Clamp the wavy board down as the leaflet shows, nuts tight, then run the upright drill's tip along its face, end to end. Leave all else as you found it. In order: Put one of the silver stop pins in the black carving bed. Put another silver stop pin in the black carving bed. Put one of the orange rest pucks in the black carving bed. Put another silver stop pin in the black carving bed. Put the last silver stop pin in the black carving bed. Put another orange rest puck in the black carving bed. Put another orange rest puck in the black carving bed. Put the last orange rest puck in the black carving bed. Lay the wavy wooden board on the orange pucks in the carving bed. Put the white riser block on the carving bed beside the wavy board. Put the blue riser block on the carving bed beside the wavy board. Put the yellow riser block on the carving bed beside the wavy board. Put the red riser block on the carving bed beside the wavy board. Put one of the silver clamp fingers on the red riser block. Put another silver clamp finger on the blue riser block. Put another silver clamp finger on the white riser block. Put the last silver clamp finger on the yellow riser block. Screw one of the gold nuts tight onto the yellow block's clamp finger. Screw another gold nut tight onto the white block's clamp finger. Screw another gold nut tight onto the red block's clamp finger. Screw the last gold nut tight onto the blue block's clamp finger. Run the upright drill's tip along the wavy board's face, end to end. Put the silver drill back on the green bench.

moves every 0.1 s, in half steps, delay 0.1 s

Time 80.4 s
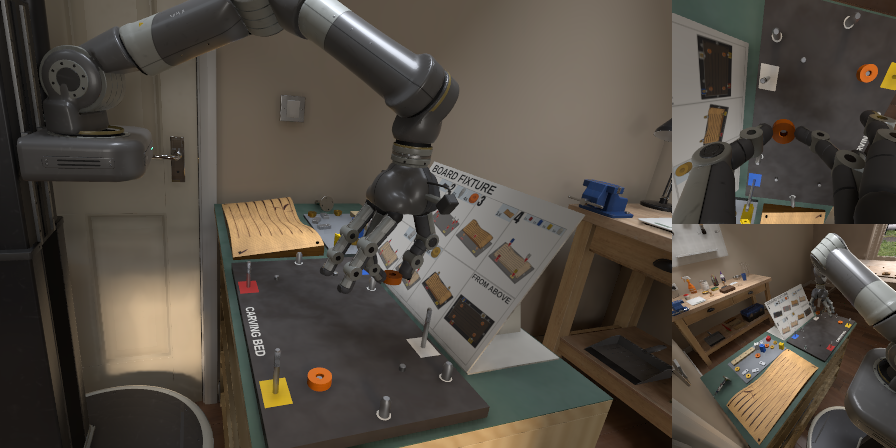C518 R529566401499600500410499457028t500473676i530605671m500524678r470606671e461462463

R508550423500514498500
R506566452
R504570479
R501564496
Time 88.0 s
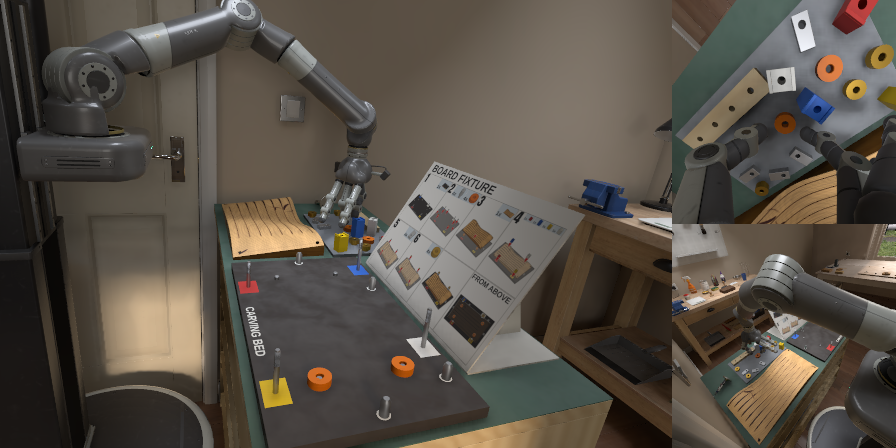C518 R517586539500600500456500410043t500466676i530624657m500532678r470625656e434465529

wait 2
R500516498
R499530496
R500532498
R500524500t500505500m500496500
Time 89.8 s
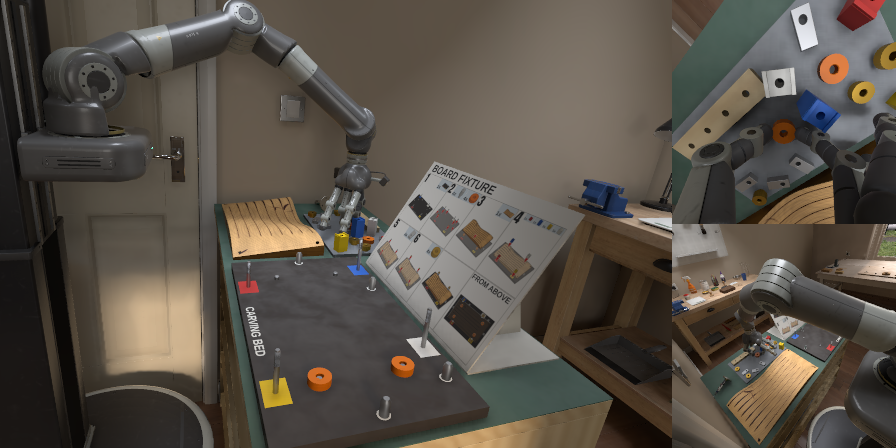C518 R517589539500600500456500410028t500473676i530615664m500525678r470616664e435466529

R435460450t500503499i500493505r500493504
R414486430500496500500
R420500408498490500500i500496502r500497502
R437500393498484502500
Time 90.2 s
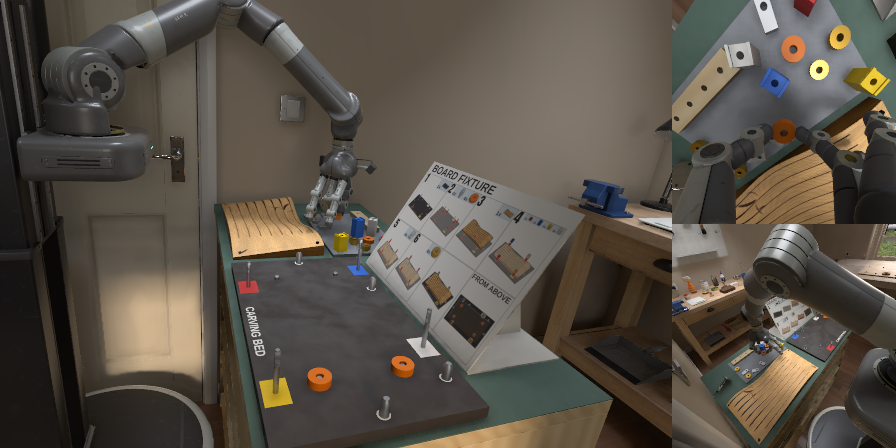C518 R507581531500600500456501410028t500473676i530608669m500525678r470607669e426451527

R461500383498482502500
R485500377498482502500
R507500376498488502500
R521500377500494502500
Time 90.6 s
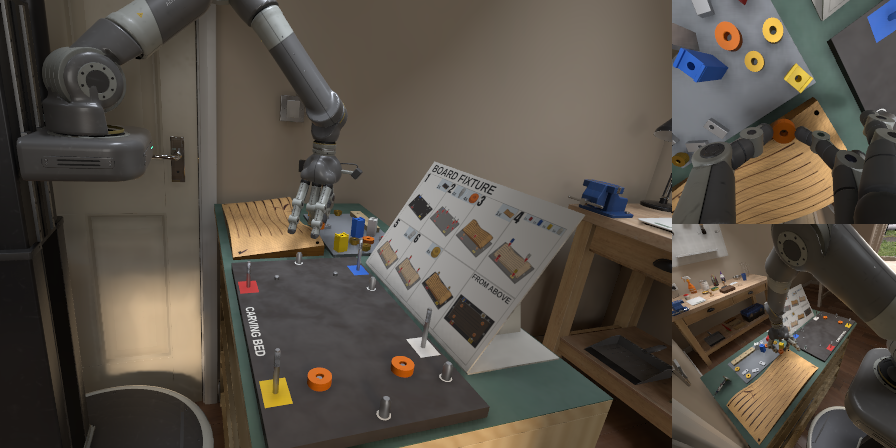C518 R495581507501600500467500405028t500473676i530605671m500525678r470605671e427441515

R532500377
R534500377498500500500
R530500377
R521502383
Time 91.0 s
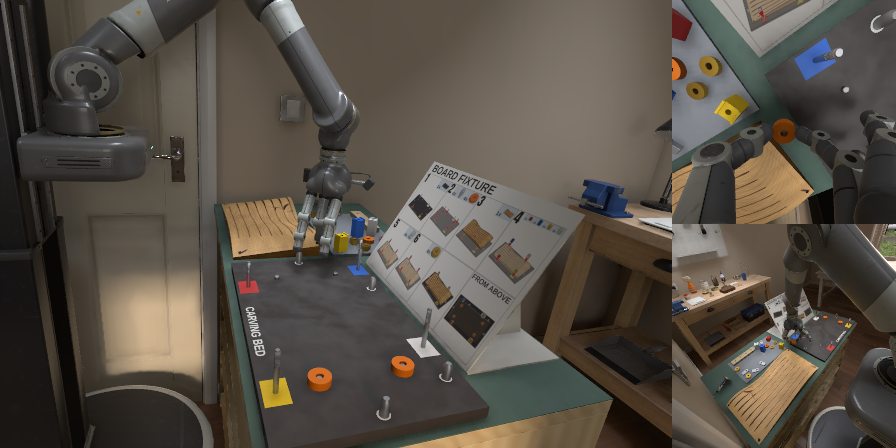C518 R501581476500600500472500404028t500473676i530605671m500525678r470605671e437441501

R509514406
R499524437
R496518470
hold
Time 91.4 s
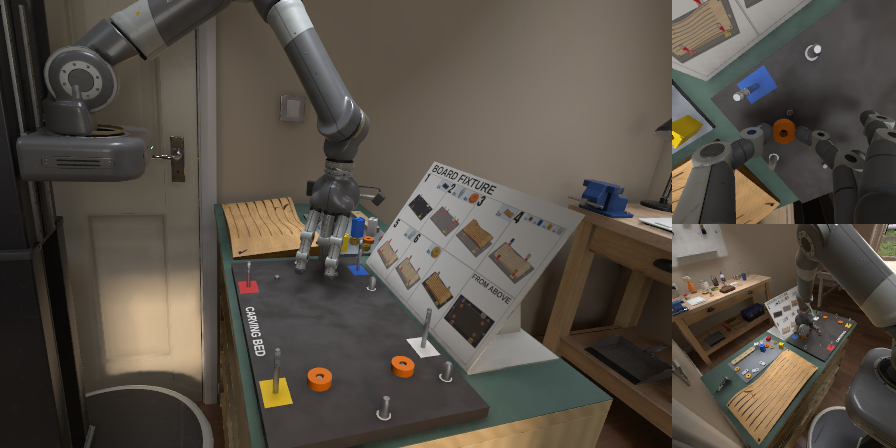C518 R504584456499600500472500404028t500473676i530605671m500525678r470605671e445443490

hold
R500500500
hold
hold
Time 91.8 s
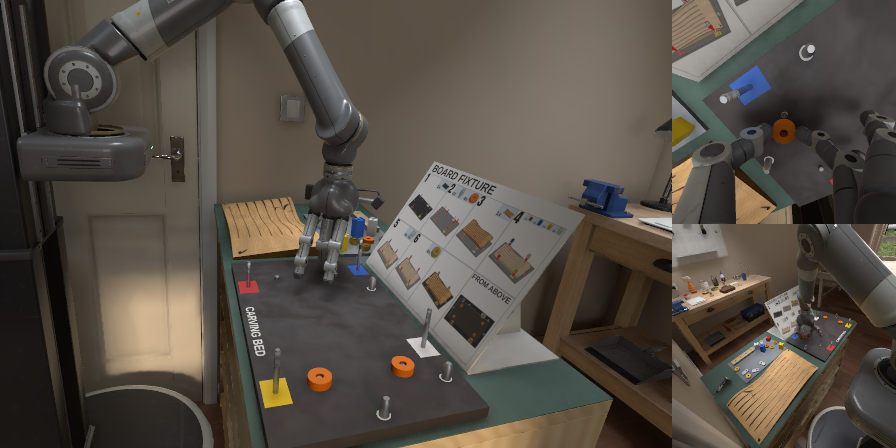C518 R503584455500600500472500404028t500473676i530605671m500525678r470605671e445444490

hold
R516506497
R529512492
R523514491
R507514496
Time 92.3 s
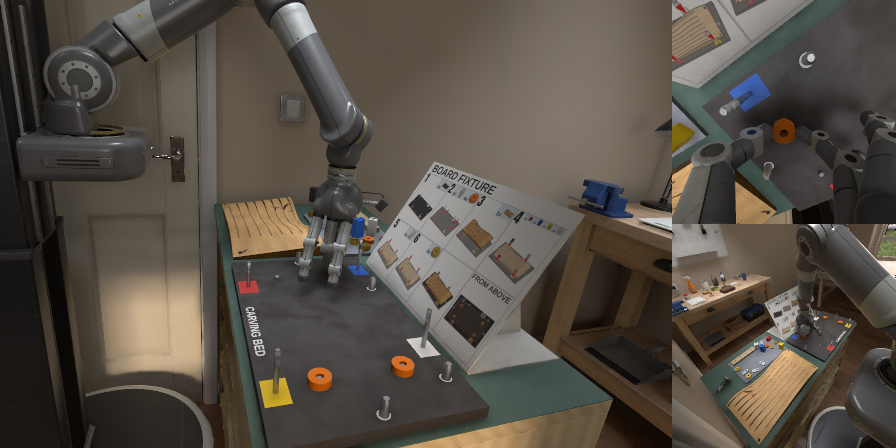C518 R506586454500600500472499404028t500473676i530605671m500525678r470605671e447446490

R500514500
R500514500
R500510500
hold
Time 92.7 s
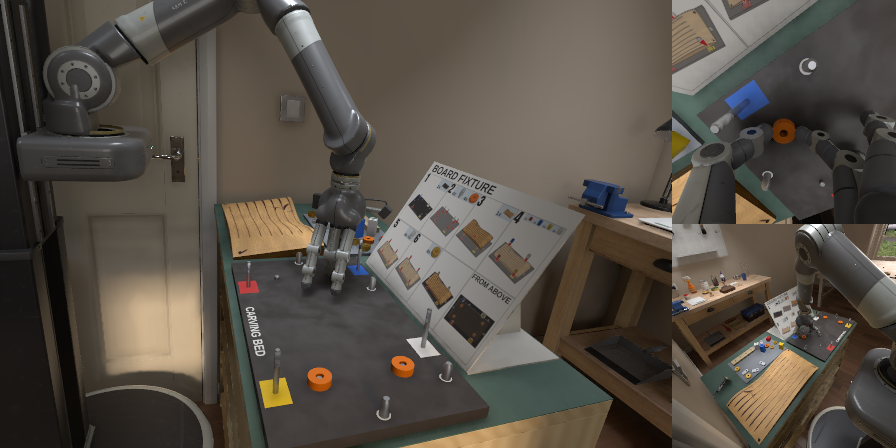C518 R507589453500600500471500404028t500473676i530605671m500525678r470605671e449449489

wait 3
Rt500501500m500497499
R500500500t500501500m500499500
Rt500498500m500502500
Rt500497500m500503500
Rt500495500m500504500
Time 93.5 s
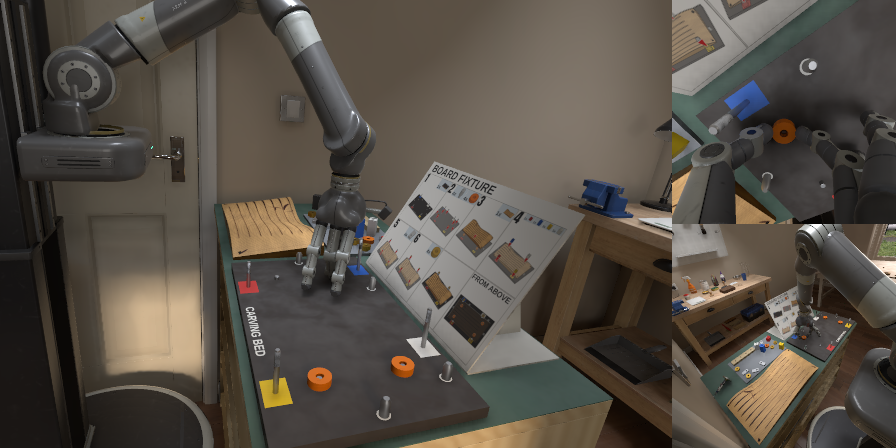C518 R507589453500600500471500404030t500473676i530605671m500526678r470605671e449449489

Rt500496500
hold
Rt500497500
hold
hold
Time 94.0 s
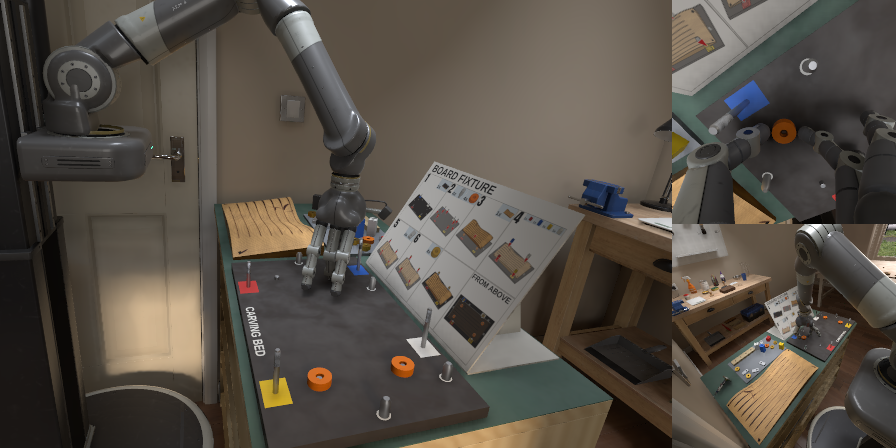C518 R507589453500600500471500404038t500469675i530605671m500530678r470605671e449449489

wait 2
R500482500t500498500m500501500
R500452500
R486436503500492500500t500499500i500509495r500509495
R466444511500482500500i500513491m500501500r500513491
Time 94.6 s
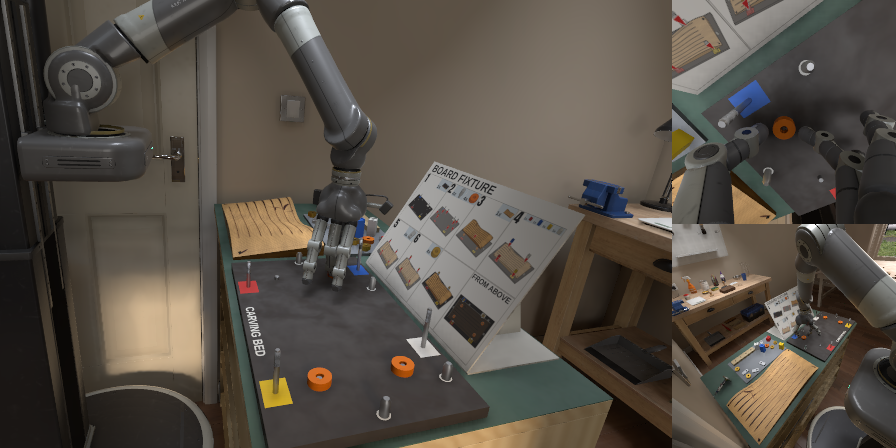C518 R508584453500600500472500404041t500466676i530605671m500530678r470605671e447446489

R439464521500466500500i500514490r500514490
R408484531498450500500i500511492r500510492
R394496538496442501500i500507494r500507494
R394500540496438501500i500504496
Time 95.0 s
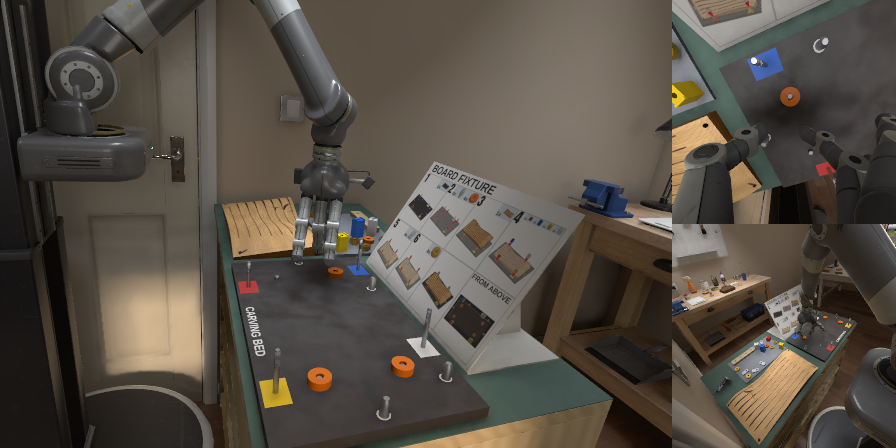C518 R494576458501600499496499400042t500466676i530620661m500531678r470620661e435433488

R413500545496438503500r500502498
R438500546498438500500
R460502551498438500500i500501499r500501499
R474500552498438500500
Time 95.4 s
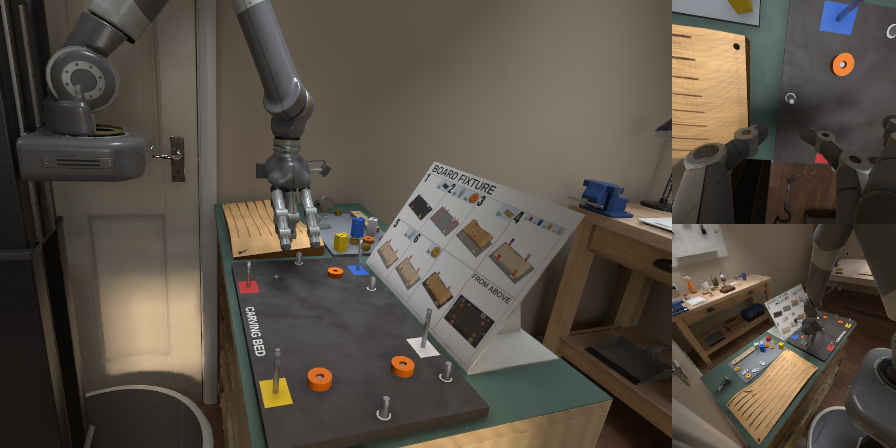C518 R475576467503600497543496410042t500466676i530624657m500531678r470624658e423424486

R493500557498438500500i500501500
R512500559498438498500
R533500563498438498500
R555500566500438498500
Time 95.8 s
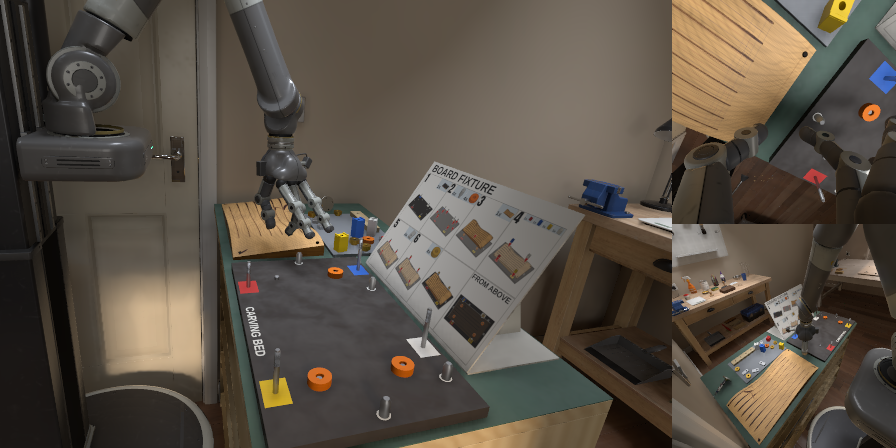C518 R473576478505600497577494436042t500466676i530626656m500531678r470624657e420422488

R573500567500440498500
R586500568500448498500
R598500567500464498500
R607500564502484500500
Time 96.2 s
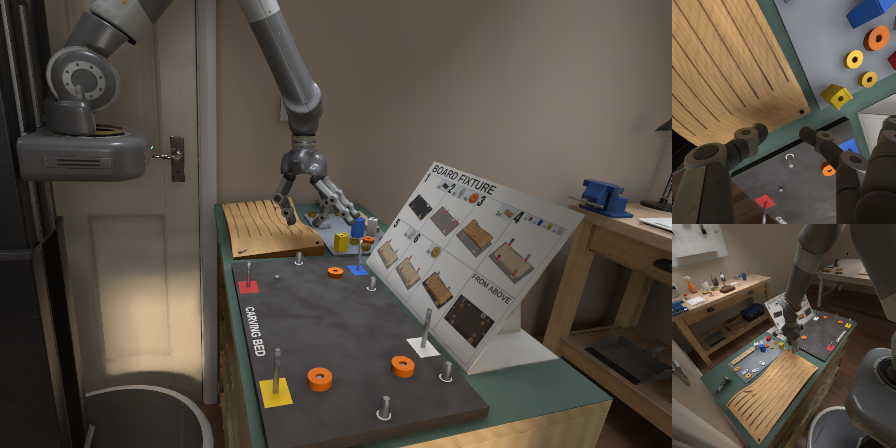C518 R488576494507600498598492482042t500466676i530625657m500531678r470624657e426427491

R610500559
R612500556
R609504555
R603512552
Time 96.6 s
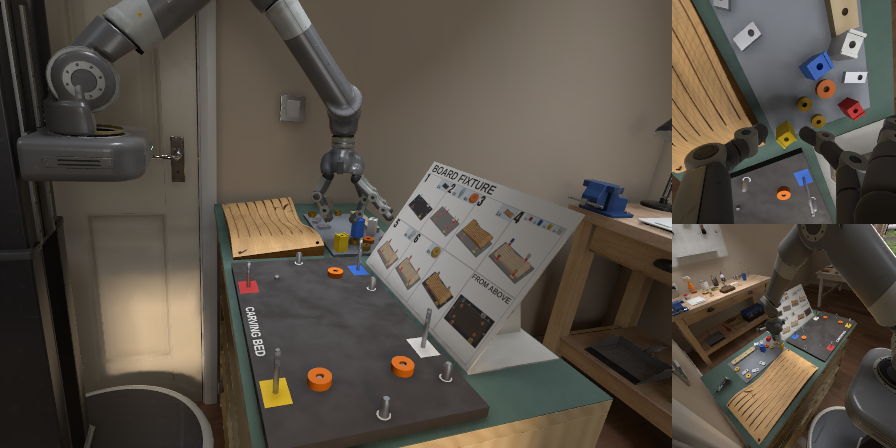C518 R512576508507600499599493489042t500466676i530625657m500531678r470624657e437439497

R580530541
R548550523
R520548510
R507524503
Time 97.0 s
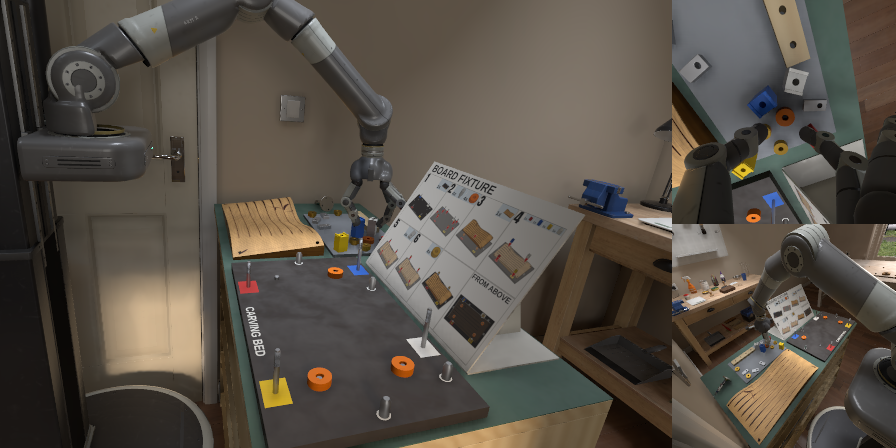C518 R530583517506600499599494489042t500466676i530625657m500531678r470624657e448454502

hold
hold
hold
hold
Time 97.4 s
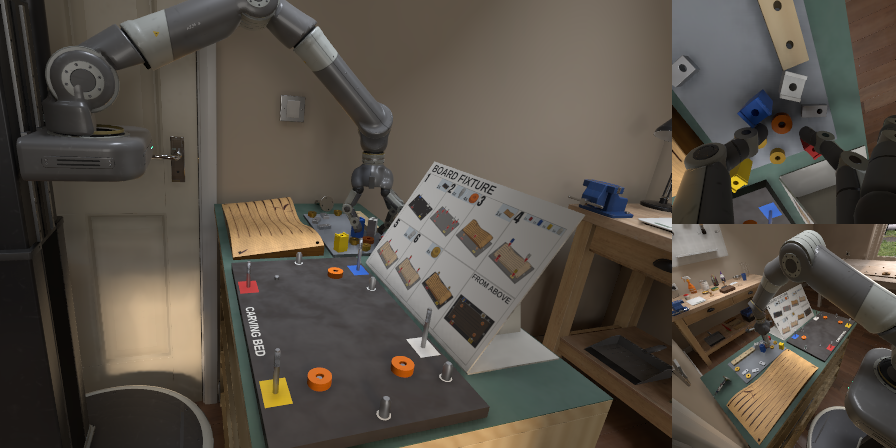C518 R530586517507600499599493489042t500466676i530625657m500531678r470624657e449456502

hold
hold
R500516500
R500532500
R500534500
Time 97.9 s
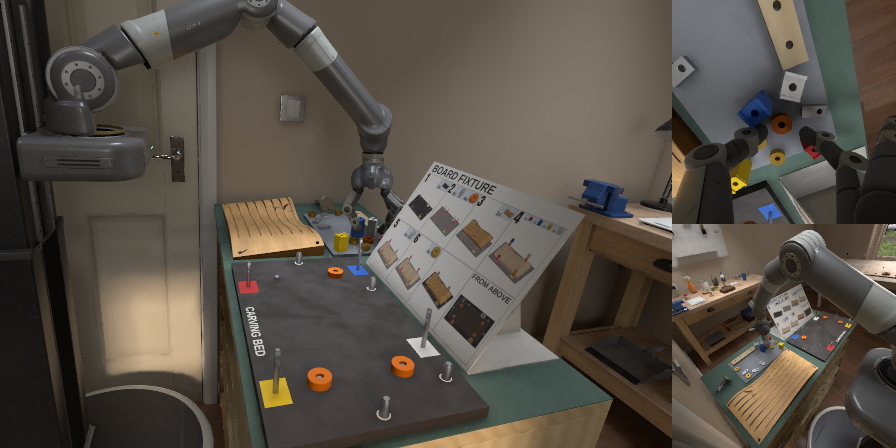C518 R531586517508600500599492489042t500466676i530625657m500531678r470624657e449456502

R500524500t500503500m500496500
R500512500t500504500m500495500
Rm500495500
Rt500504500m500495500
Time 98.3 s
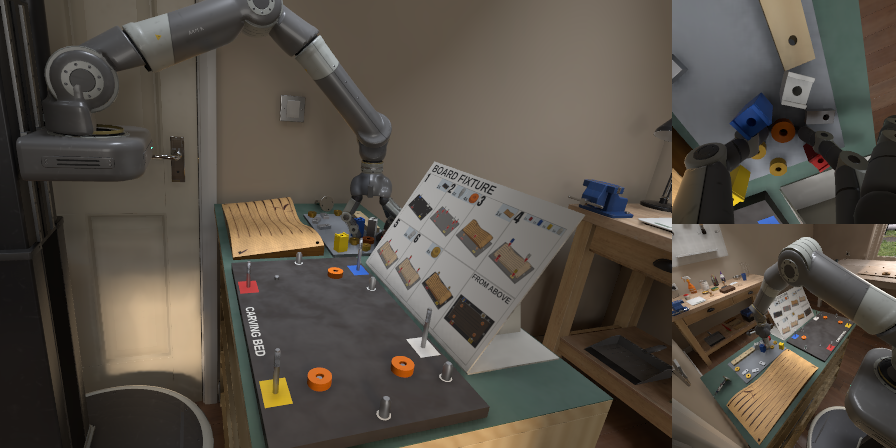C518 R530591517507600500599493489038t500467675i530625657m500529678r470624657e451459502

hold
Rt500504500
hold
Rt500504500
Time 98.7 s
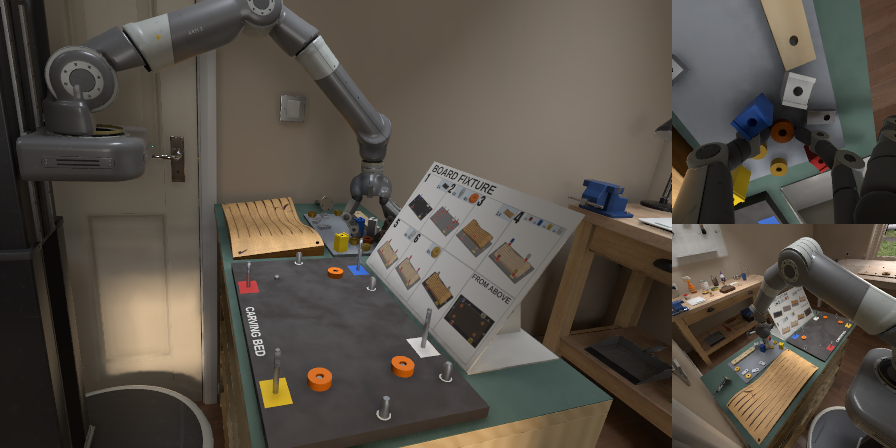C518 R530592518507600500599493489032t500469675i530625657m500524678r470624657e451460502

hold
Rt500501500m500498499
Rt500503499i500497503m500493498r500495504
Ri500494505r500493506
R502504498i500492507m500495499r500492506
R502492498i500493506r500492506
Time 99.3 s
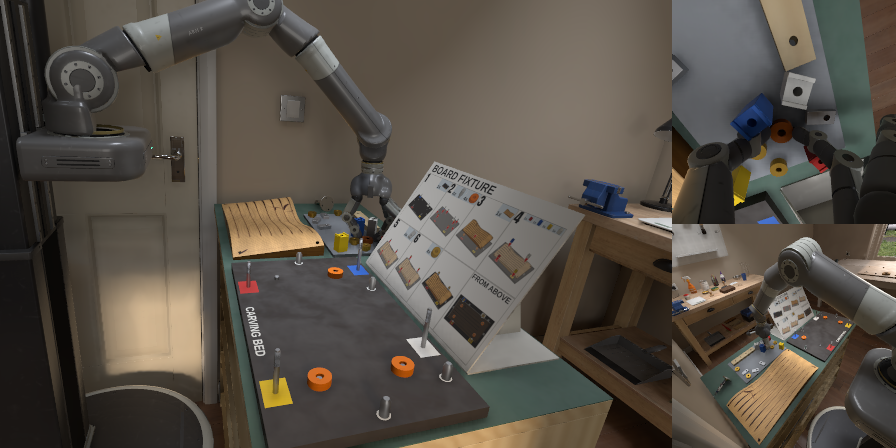C518 R530592518507600500599493489028t500470675i530622659m500521677r470621660e451460502

R500474498i500493505r500492506
R491446498i500496503r500493505
R476432493t500502500r500493505
R441452480t500502500i500497502r500494504
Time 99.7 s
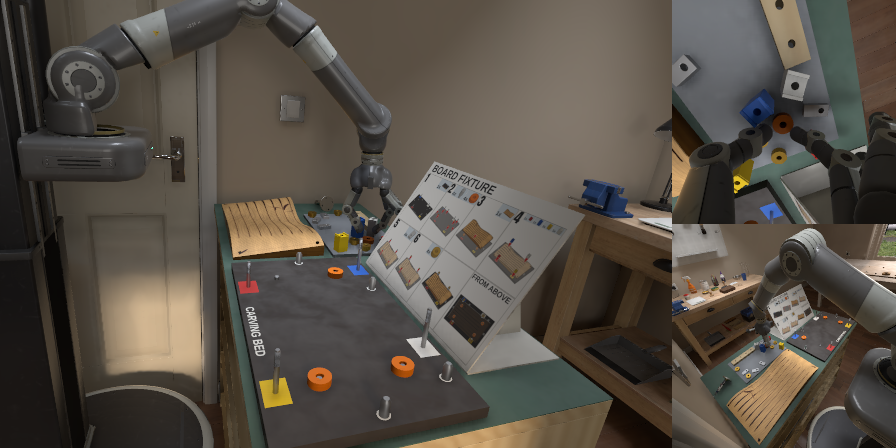C518 R529584517508600500599492489022t500473675i530614666m500518677r470611668e449455502

R408482468t500498501i500511491m500504501r500515489
R392498461t500501500i500508493m500500499r500514490
R391500457t500501501i500510491m500505501r500514489
R394500453
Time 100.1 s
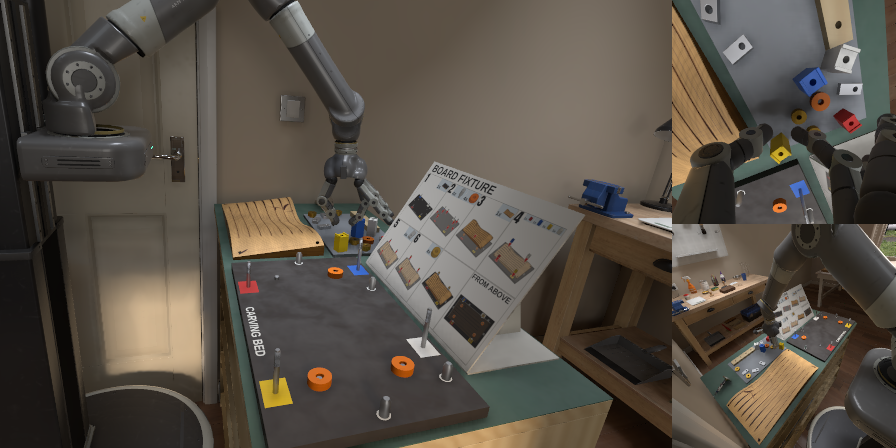C518 R512579511508600500599492489024t500473675i530620661m500520677r470619662e438440498

R397500446r500504496
R405500436i500502499r500505496
R415500424
R434500410r500503497
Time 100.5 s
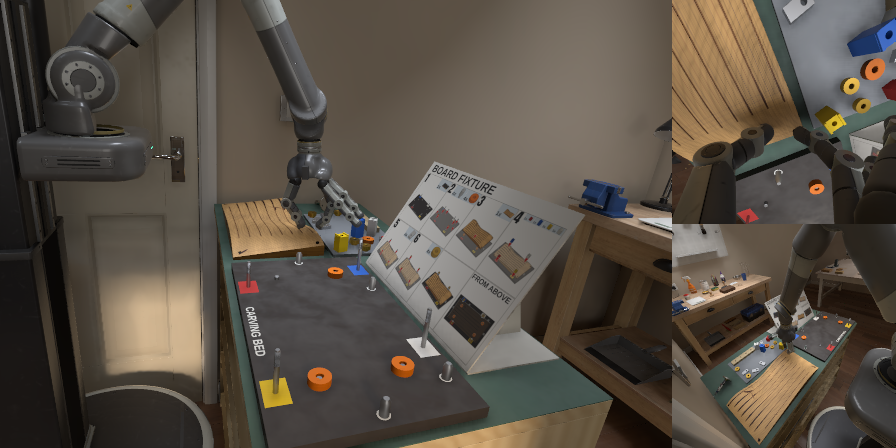C518 R487579497509600500599491489025t500474676i530625656m500523678r470623658e428429491

R456500397
R479500388
R493500407
R498502453
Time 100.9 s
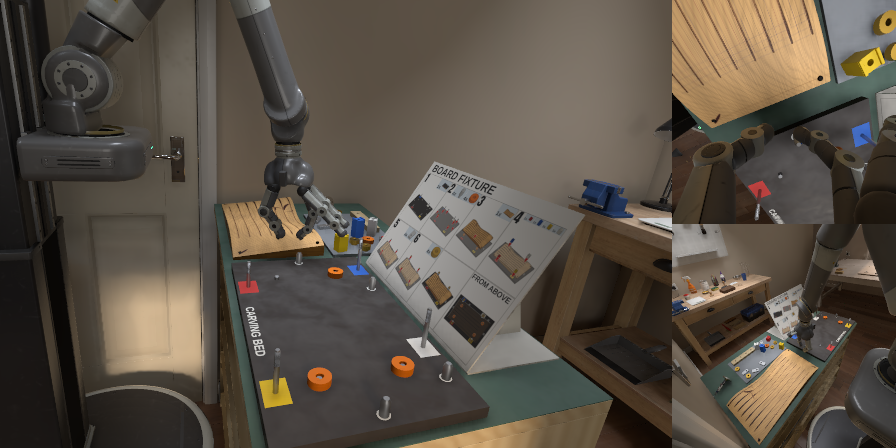C518 R479579474508600500599492489025t500474676i530625657m500523678r470625657e426424478

R500502492498500500500
R501500504
hold
R500500498
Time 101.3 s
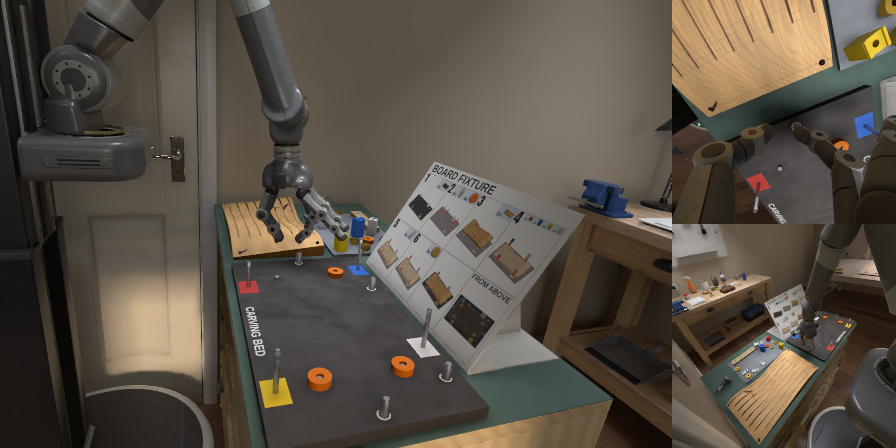C518 R479579471508600499599492489025t500474676i530625657m500523678r470625657e426424475

R499500496
R500500488
R499500465
R499500427
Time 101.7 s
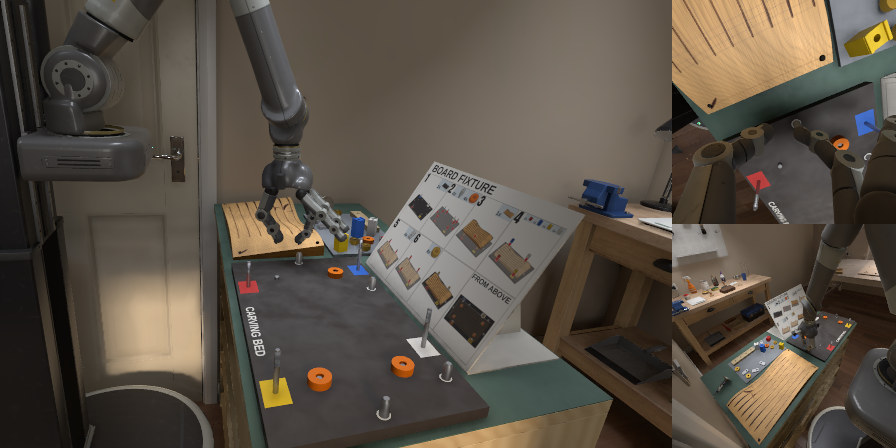C518 R479579469508600499599492489025t500474676i530625657m500523678r470625657e426424474

R496500395
R490500384
R485506397
R487524427
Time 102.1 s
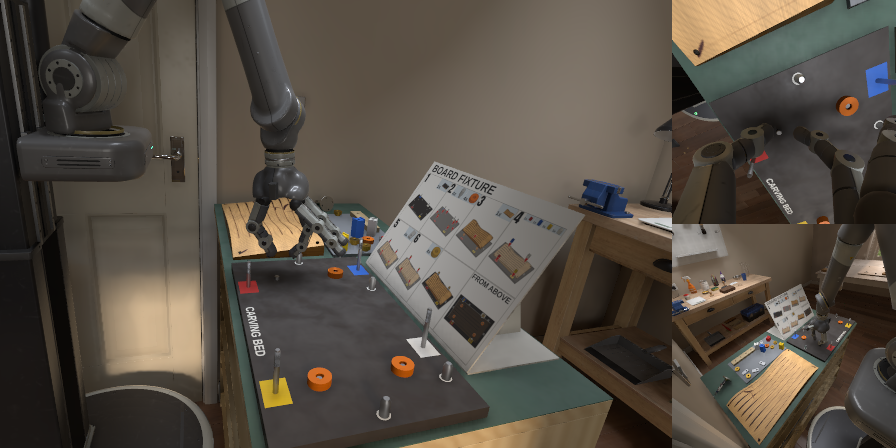C518 R478580447508600499599492489025t500474676i530625657m500523678r470625657e427423462

R491534459
R498522482
R499506496
hold
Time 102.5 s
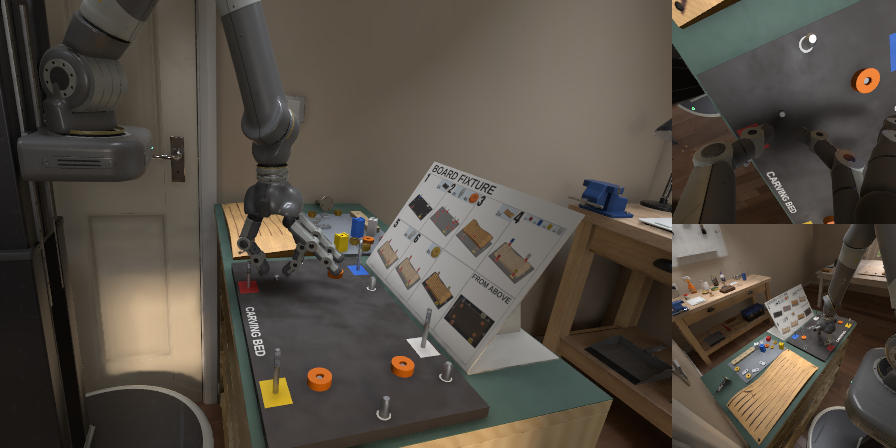C518 R476585438508600500599492489025t500474676i530625657m500523678r470625657e430427453

hold
hold
hold
hold
R500468500t500494500m500507500
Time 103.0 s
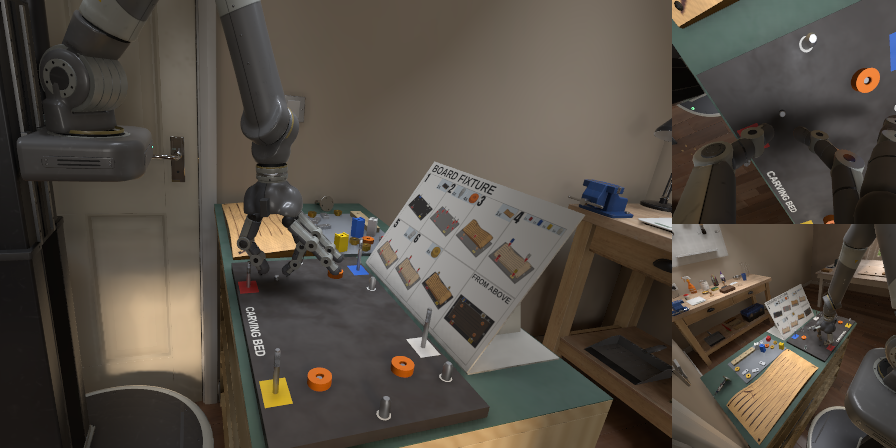C518 R476585439508600499599492489025t500474676i530625657m500523678r470625657e430426453

R500430500t500492500m500508500
R498400502
R494390509
R476408540498500502500
